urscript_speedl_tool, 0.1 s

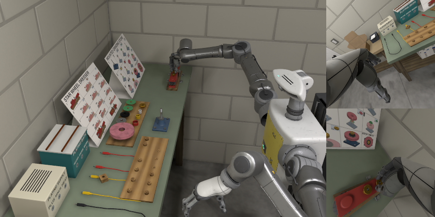R 70 994 2040, 0 100 0, -44 0 90, 14, tips 16 36 134, 27 65 135, 7 66 135, -12 47 60. L 135 881 781, 0 100 0, 100 0 2, 104, tips 9 10 133, 25 -112 135, 7 -113 135, -11 -113 131. Base. Camera 1083, 0 53 85, 100 0 0

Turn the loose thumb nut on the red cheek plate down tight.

speedl(in_tool([0.000, 0.000, 0.000, 0.00, 0.00, 0.00]), a=5) # right
rq_move(255) # right
set_thumb([-0.015, -0.160, 0.065]) # right
set_index([0.023, 0.076, 0.030]) # right
set_middle([0.000, 0.070, 0.030]) # right
set_ring([0.000, 0.000, 0.000]) # right
speedl(in_tool([0.000, 0.000, 0.000, 0.00, 0.00, 0.00]), a=5) # left
rq_move(0) # left
set_thumb([0.000, 0.000, 0.000]) # left
set_index([0.000, 0.000, 0.000]) # left
set_middle([0.000, 0.000, 0.000]) # left
set_ring([0.000, 0.000, 0.000]) # left
set_base([0.000, 0.000, 0.00])
